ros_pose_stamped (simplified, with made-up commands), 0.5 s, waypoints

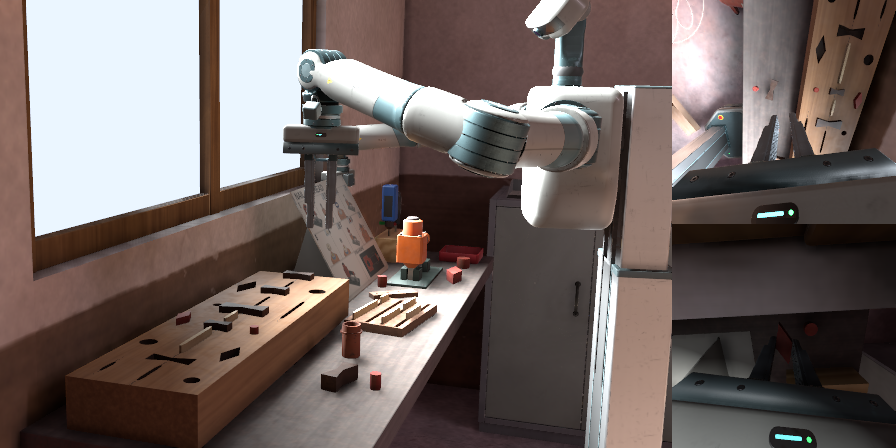R 628 -582 101, 0 0 -100, -36 -93 0, 28. L 521 460 288, 0 0 -100, 100 10 0, 21. Base. Camera 302 1882 528, 13 -98 -17, -99 -14 2
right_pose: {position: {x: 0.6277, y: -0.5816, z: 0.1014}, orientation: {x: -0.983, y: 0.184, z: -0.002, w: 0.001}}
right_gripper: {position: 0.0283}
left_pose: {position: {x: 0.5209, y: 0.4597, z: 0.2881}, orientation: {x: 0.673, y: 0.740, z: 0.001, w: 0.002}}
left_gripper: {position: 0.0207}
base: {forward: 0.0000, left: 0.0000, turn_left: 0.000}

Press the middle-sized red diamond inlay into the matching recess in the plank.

right_pose: {position: {x: 0.6209, y: -0.5622, z: 0.2812}, orientation: {x: -0.985, y: 0.171, z: 0.001, w: -0.002}}
right_gripper: {position: 0.0000}
left_pose: {position: {x: 0.5211, y: 0.4598, z: 0.2880}, orientation: {x: 0.673, y: 0.740, z: 0.001, w: 0.002}}
